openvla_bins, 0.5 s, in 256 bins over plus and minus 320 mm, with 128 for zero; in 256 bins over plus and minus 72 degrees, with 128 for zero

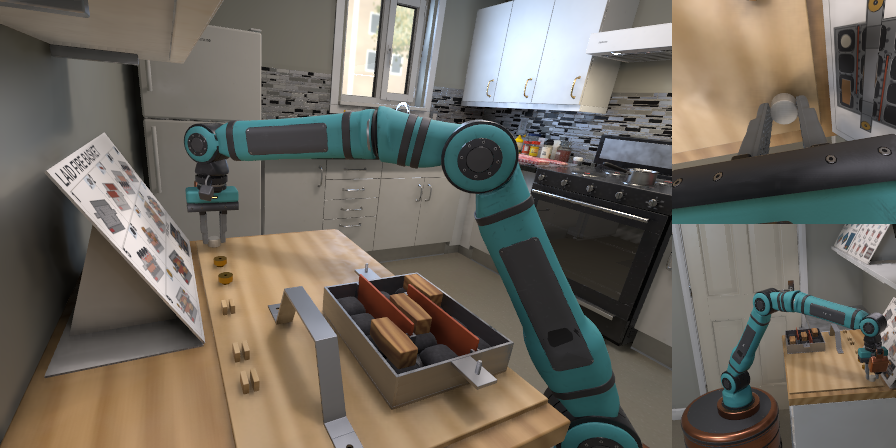R -292 33 845, -7 94 32, -91 7 -41, 28. Camera 355, 7 -94 -32

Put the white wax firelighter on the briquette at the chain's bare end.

153 106 103 128 128 128 60
